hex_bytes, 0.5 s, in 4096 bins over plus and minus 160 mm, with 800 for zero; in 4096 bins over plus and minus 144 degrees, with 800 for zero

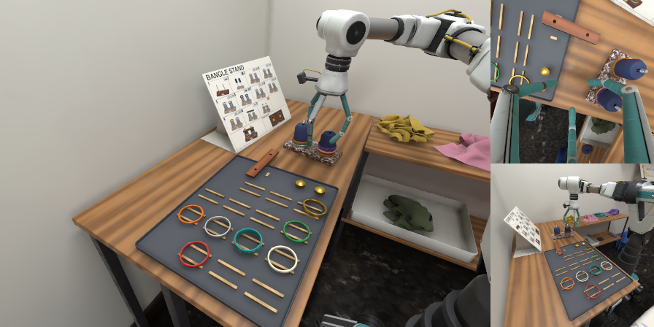R 224 351 657, -5 100 3, 68 1 73, 72, tips 0 -43 199, 37 21 199, -37 21 199. Camera 485, 1 56 83, 100 -1 0

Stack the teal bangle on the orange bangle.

7362088857FE7F0821956800800800800800800800800800
